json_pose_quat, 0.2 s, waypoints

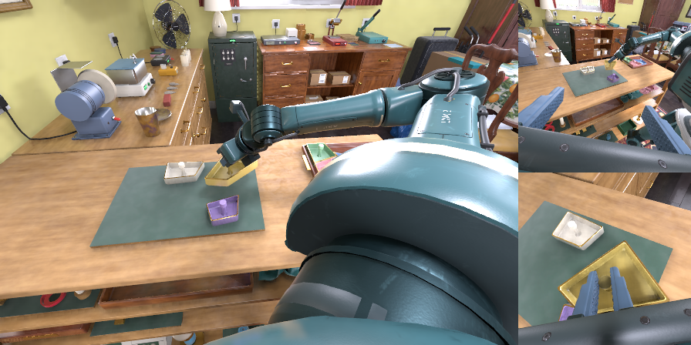R 452 -411 120, 66 -7 -75, -11 -99 0, 17. L 356 287 364, 19 -94 -28, -98 -16 -13, 110. Base. Head -52 40. Camera 81 -68 491, 47 -61 -64, -79 -61 0
{"right": {"position": [0.452, -0.411, 0.120], "rotation": [0.018, 0.934, -0.050, 0.353], "gripper": 0.017}, "left": {"position": [0.356, 0.287, 0.364], "rotation": [0.347, 0.585, -0.546, 0.489], "gripper": 0.110}, "base": [0.000, 0.000, 0.000], "head": [-0.915, 0.697]}

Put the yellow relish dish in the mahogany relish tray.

{"right": {"position": [0.427, -0.462, 0.120], "rotation": [0.047, 0.927, -0.117, 0.353], "gripper": 0.000}, "head": [-0.912, 0.696]}
